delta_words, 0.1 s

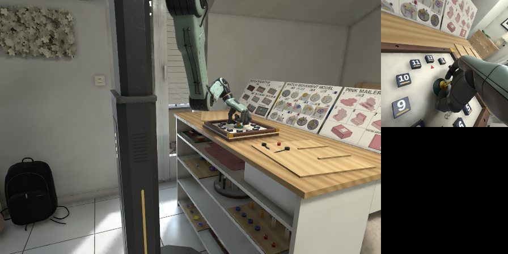R 285 333 1312, 0 100 0, 87 0 -50, 22, tips 22 27 128, 23 85 130, 8 52 87, -13 49 77. Base. Camera 371, 0 25 97, 100 0 0

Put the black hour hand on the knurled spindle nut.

R up 28 near 1 tipaway 0t500500500i500500500m500500501r500499502 B500500500
